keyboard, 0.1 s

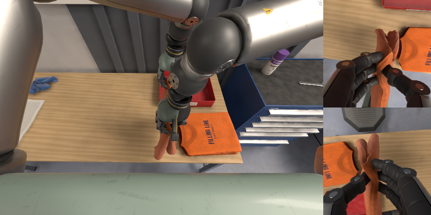R 19 420 195, -15 99 0, -99 -15 -1, 6, tips 0 -18 145, 23 0 146, 0 6 147, -23 3 146. L 21 423 400, -15 99 -1, 99 15 -1, 4, tips 0 16 145, 23 0 145, 0 -6 148, -23 0 145. Base. Head 0 57. Camera 1640, 0 84 54, 100 0 0

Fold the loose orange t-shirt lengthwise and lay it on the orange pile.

R> x6 L> x4
